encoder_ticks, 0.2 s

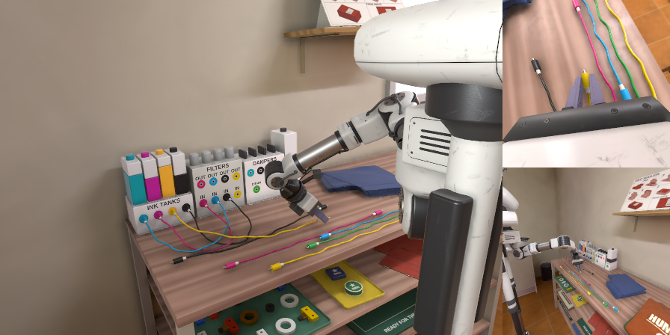R joints 47 107 -116 105 -98 99 154, 702 -152 35, -11 -67 -74, -99 16 0, 13. Torso joints 618. Base. Camera -80 507 532, 84 -45 -31, -49 -87 -6
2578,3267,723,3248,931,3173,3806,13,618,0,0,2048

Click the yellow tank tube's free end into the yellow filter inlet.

2572,3303,748,3260,915,3158,3726,0,618,0,0,2048
